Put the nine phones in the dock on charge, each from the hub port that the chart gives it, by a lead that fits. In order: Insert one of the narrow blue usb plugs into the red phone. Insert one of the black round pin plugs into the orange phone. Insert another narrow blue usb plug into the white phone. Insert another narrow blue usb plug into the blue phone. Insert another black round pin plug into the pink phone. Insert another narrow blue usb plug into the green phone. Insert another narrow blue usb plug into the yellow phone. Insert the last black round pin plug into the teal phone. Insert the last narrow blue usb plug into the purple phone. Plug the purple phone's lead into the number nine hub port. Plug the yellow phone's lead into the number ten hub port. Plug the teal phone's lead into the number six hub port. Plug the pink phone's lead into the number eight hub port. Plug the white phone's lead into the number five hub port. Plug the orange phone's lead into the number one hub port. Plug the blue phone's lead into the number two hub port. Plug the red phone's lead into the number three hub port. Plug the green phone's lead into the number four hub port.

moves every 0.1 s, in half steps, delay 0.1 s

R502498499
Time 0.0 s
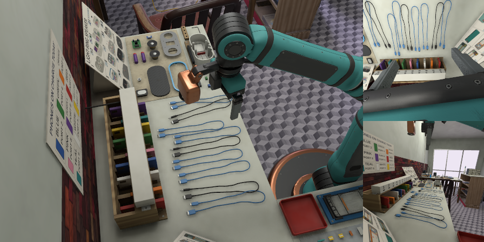C554 R522679397500600500540500408110

R500506496500500504500
R498518490497502510500
R494542479495504519500
R490570468489508534460
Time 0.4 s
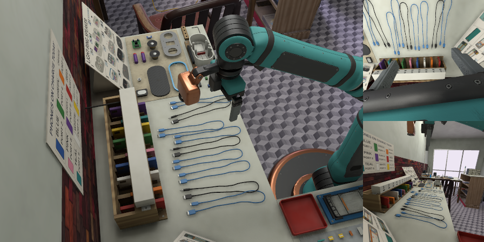C554 R522681397497600499540500408110

R481598456486512546460
R477618447483514556460
R475630441482514560460
R474634439481514563469
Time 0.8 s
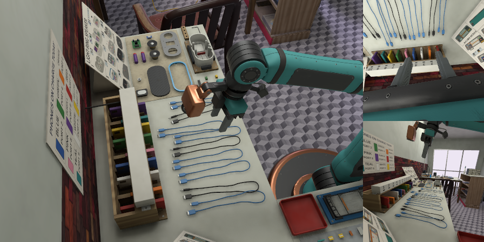C554 R518697389473596493533502406039

R475634441482514565500
R477634440482514565500
R478632442481514561500
R478632444483514556500
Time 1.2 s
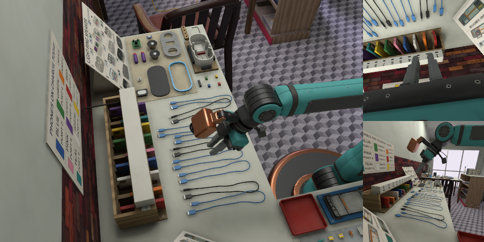C554 R513720379441580488525503403018

R480626448486510546500
R483622451489506534500
R485616454493504522500
R484614459
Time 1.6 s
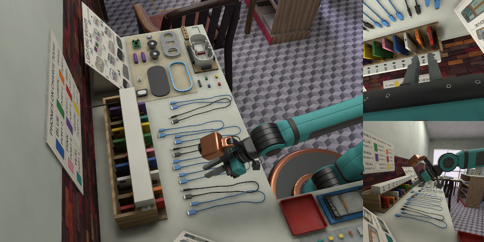C554 R510741371422562486518501402018

R486608465498500505500
R488598468
R490580474
R493556481
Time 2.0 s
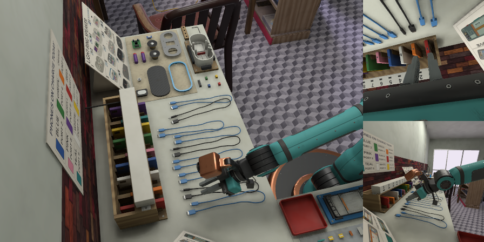C554 R507757366420559486517500402018

R498534488
hold
R501504497
hold
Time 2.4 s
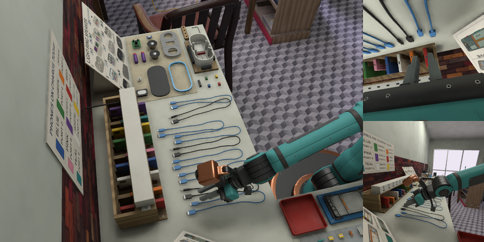C554 R506765363420559486518500402018

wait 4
R503496501
hold
hold
hold
R498508501
R496520500
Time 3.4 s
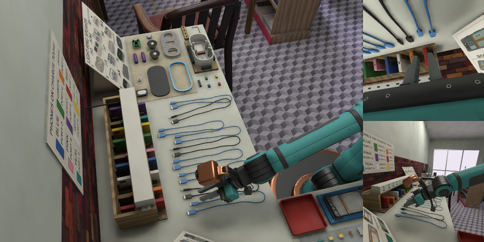C554 R506764363420559486518500402018

R489540498500502500500
R486554497500504500500
R484558498
R486554497
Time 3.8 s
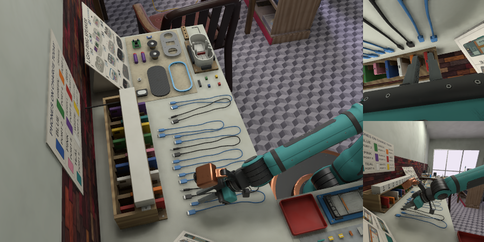C554 R505770363420559486517500401018

R491540499500502500500
R497526499
R500512500
hold
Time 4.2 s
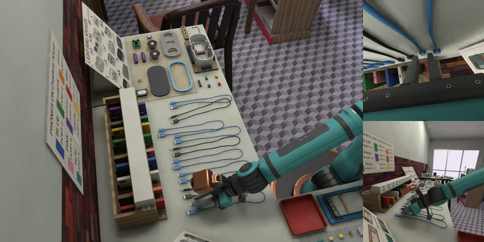C554 R502777362420559487516500401018

hold
hold
R501498502500500500482
hold
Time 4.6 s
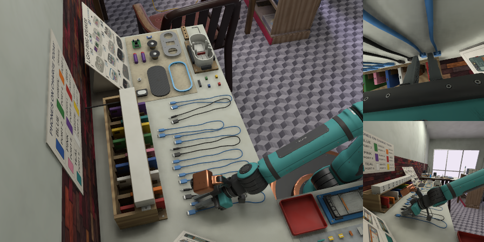C554 R502779362420559488515500401018

hold
R502498499
hold
hold
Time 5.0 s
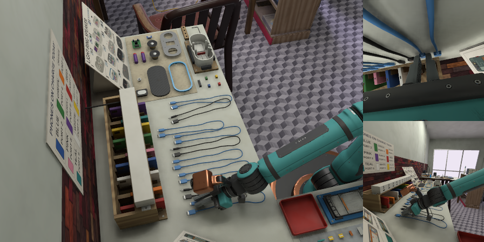C554 R502779362420559488515500401011

hold
R501490502499500503500
R501480502493500505500
R494468502484500508500
R490458502473502513500
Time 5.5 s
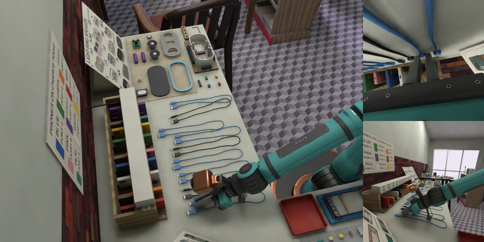C554 R502778362420558487515499401011

R480460503454502513500
R474466504435500510500
R470472505430496503500
R472478504436494495500
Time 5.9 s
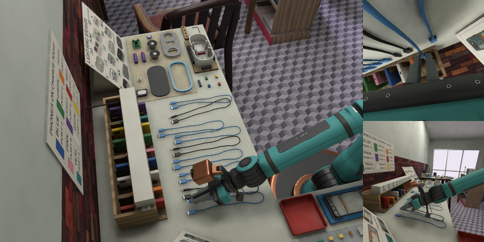C554 R499772363416549476515478404011

R477480502444490487500
R479482502448490481500
R475482501442486471500
R470486501436484460500
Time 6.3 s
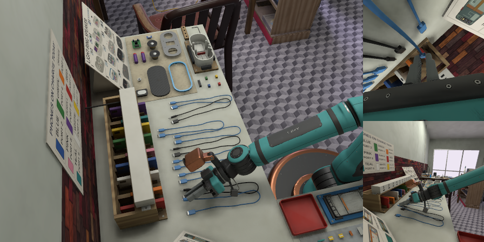C554 R495769363420541456517446418011

R468490500428488457500
R470498499424496458500
R469500497421504462500
R471500496424506463500
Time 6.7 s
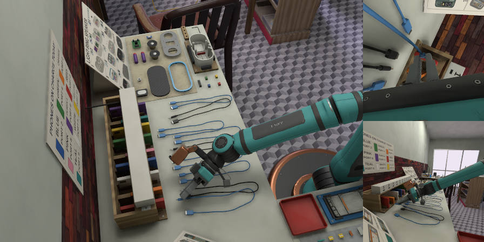C554 R489767363433537436505416446011

R471500496432506468500
R473500496445506474500
R477498496463504482500
R483498496479502489500
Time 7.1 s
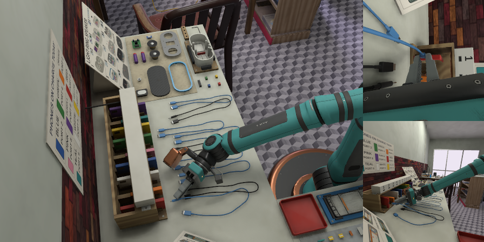C554 R484768362436522426486403483011

hold
hold
hold
hold
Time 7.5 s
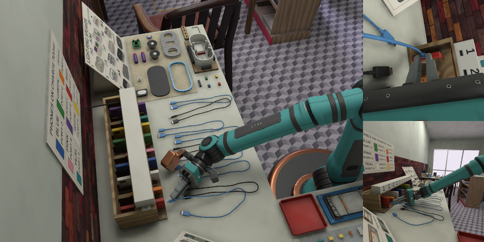C554 R482768362436518425481402492011

hold
hold
R504498499
hold
R503498497
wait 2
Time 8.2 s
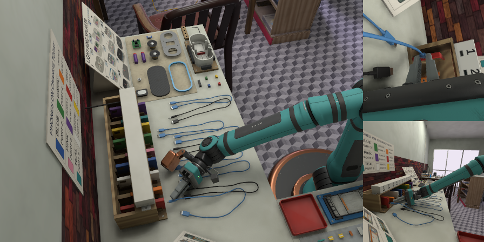C554 R482768361436518425481402492011

hold
R503498501
R501498502
R498498501
R496498500
R493498498502502499500
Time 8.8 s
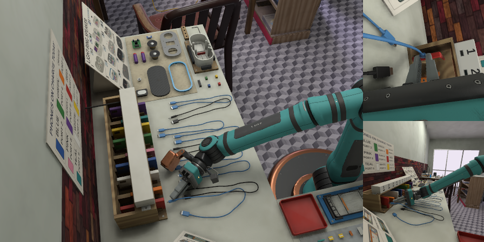C554 R482768362436519425481402492011

R490496497
R488496496
R488496496501500502500
R488496496499500503500
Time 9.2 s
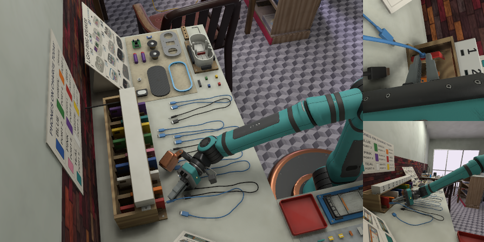C554 R480768361436519426480402492011

R489494498498500505500
R488490496497502508500
R486488497494502513500
R483486496494504513500
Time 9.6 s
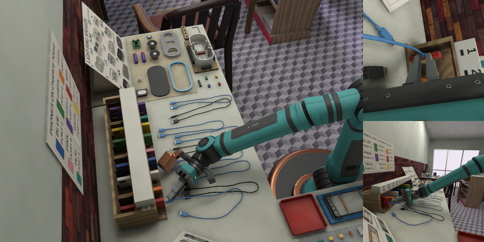C554 R479768361436517425482402492011

R483488496494504513500
hold
hold
hold
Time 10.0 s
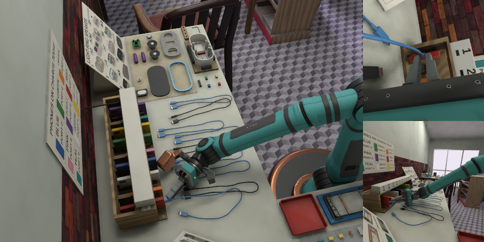C554 R478766361436512424488401495011

hold
hold
R495498498501504502500
R502498499501506502530
R503498501
